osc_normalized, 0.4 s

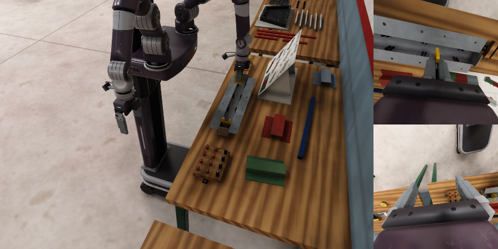R 114 -545 1168, 0 -1 -100, 0 100 -1, 94. L 396 103 1019, 0 1 -100, -1 100 1, 9. Base. Camera 601 -1171 1855, -28 68 -68, 93 36 -2

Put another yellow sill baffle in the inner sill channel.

[0.000, 0.000, 0.000, 0.000, 0.000, 0.000, -1.00, 0.046, -0.587, -0.005, 0.020, 0.001, -0.014, 1.00, 0.000, 0.000, 0.000]
